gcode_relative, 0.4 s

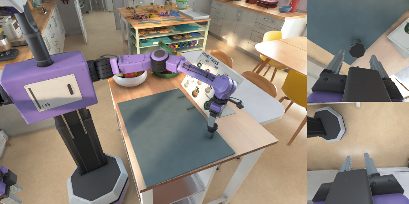R 441 -214 1034, 0 8 -100, 100 0 0, 38. L 490 661 1039, 0 0 -100, -39 92 0, 76. Base. Camera 901 100 1674, -69 35 -64, 47 88 -1

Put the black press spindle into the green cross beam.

T2 G91 G1 X1.0 Y-0.6 Z-39.3 A0.0 B0.0 C-4.2 S75.7
